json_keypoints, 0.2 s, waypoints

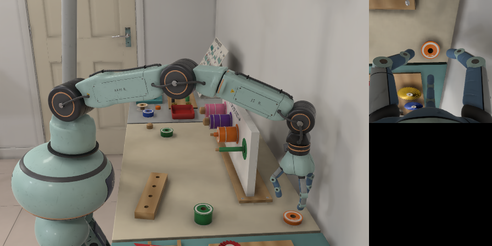R 644 -270 84, 4 1 -100, 87 -50 3, 74, tips 0 -45 146, 39 22 147, -39 23 147. Base. Camera 235 -1240 729, 8 92 -38, 100 -8 1
{"arm": {"points": [638.9, -270.8, 203.9, 603.5, -246.1, 82.4, 685.1, -292.9, 85.6], "thumb": [0.0, -44.6, 146.5], "index": [39.2, 22.1, 146.8], "middle": [-39.2, 23.1, 146.5]}, "base": [0.0, 0.0, 0.000]}

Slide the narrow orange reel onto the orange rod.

{"arm": {"points": [641.1, -270.3, 190.7, 607.1, -246.1, 68.7, 688.6, -292.9, 73.0], "thumb": [0.0, -45.0, 146.5], "index": [39.3, 22.7, 146.8], "middle": [-39.1, 23.1, 146.5]}, "base": [-0.8, 0.0, 0.000]}
